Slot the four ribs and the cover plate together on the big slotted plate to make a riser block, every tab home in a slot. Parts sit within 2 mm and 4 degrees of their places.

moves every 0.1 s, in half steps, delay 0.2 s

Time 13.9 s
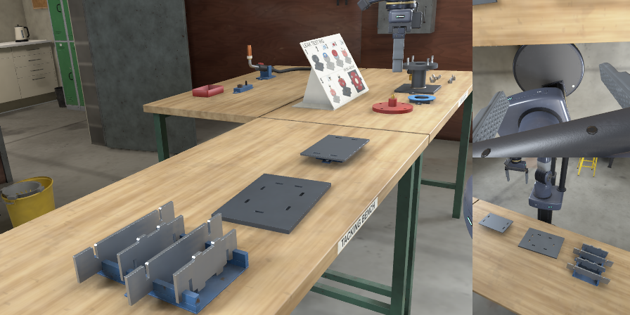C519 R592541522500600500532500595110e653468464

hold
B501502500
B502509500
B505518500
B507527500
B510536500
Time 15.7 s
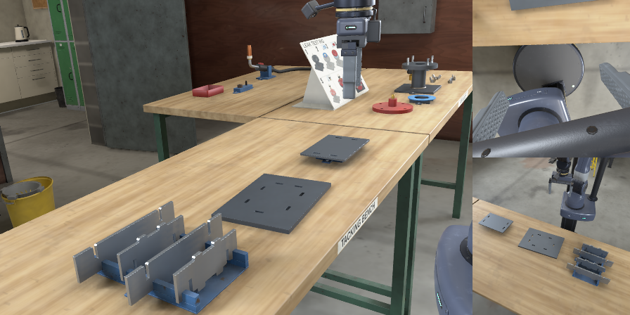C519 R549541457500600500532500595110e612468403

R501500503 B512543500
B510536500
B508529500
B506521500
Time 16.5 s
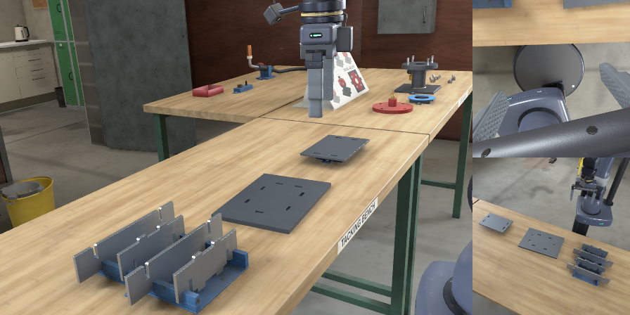C519 R532541432500600501532499595110e593468375

hold
R485506501500494500460
R468514502500486500460
R444522505500476500460
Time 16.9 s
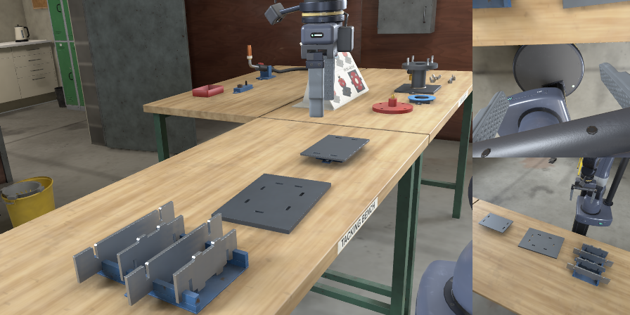C519 R532541432500600501532500595108e593468375

R425528506500468500460
R416534507500462500460
R413536508499462502461
R412534508499462502500
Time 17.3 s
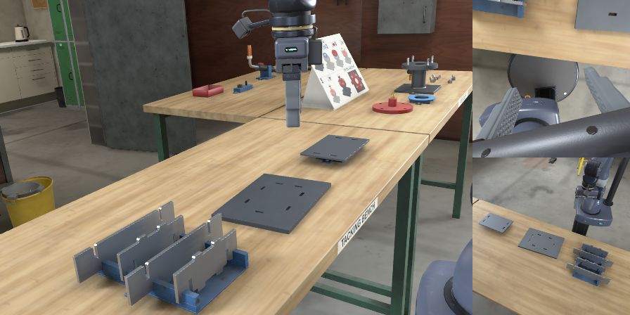C519 R519547433500600500512499599072e586467382

R414532506500462500500
R414534506500462500500
R416534507499464502500
R416534507499464502500
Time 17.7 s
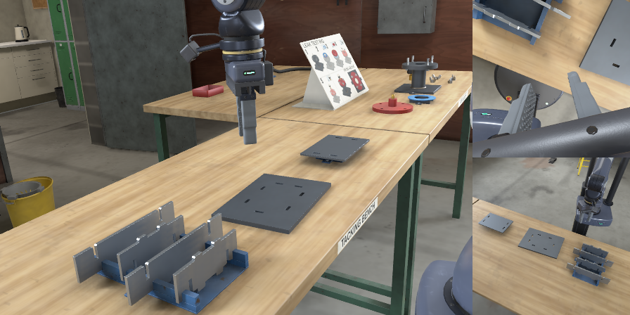C519 R499554434501600500483500598038e570470392

R414534506499462502500
R414534506499462502500
R414534506501462503500
R414534506502462501500
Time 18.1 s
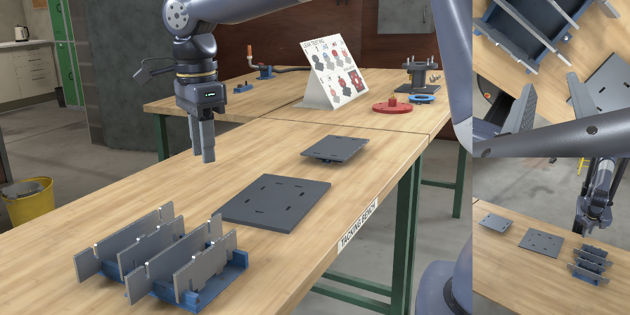C519 R480562436500600500456500590038e553476398

R416534507500462500500
R416534507499462502500
R418536506499464502500
R427552504500470500500
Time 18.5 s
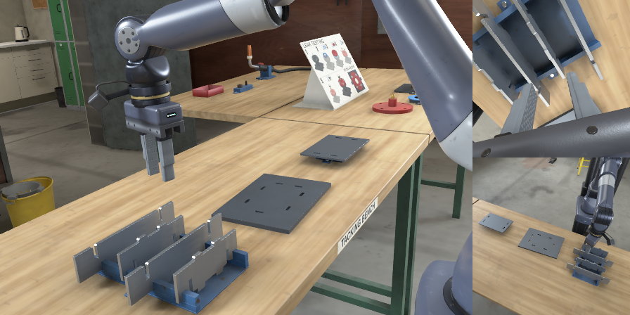C519 R461570437501600500431500573038e537486403

R444566505499476502500
R470556503499486502500
R489538501501494503500
R500518500
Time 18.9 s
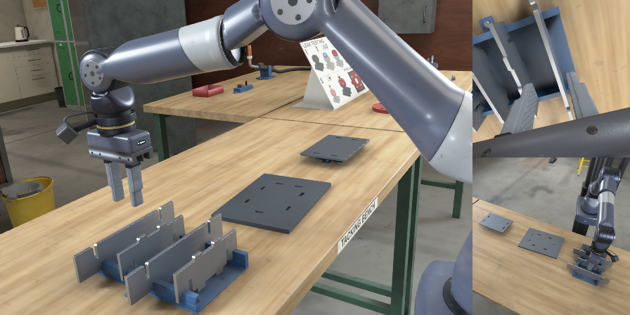C519 R446582438501600499417501556038e522500407

hold
R502498501
hold
hold
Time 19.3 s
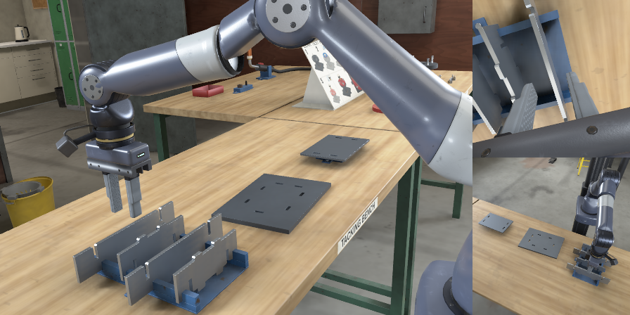C519 R445586438500600500417500555038e521502408

hold
R504498501
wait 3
R504512499
R504526499500500500488
